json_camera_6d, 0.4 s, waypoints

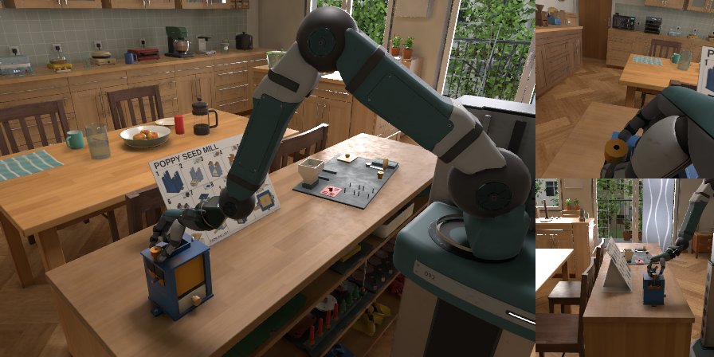R -251 163 856, -54 83 9, -59 -45 67, 19, tips 15 23 125, 15 70 125, 6 44 74. Base. Camera 1474, 1 -91 -42
{"arm": {"position": [-0.251, 0.163, 0.856], "rotation": [-0.600, -0.311, -0.737, -0.588, -0.454, 0.670], "gripper": 0.019, "thumb": [0.015, 0.023, 0.125], "index": [0.015, 0.070, 0.125], "middle": [0.006, 0.044, 0.074]}, "base": [0.000, 0.000, 0.000]}

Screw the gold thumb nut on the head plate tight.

{"arm": {"position": [-0.253, 0.161, 0.853], "rotation": [-0.508, 0.126, -0.852, -0.830, -0.336, 0.445], "gripper": 0.018, "thumb": [0.015, 0.023, 0.124], "index": [0.015, 0.070, 0.125], "middle": [0.006, 0.044, 0.074]}, "base": [0.000, 0.000, 0.000]}
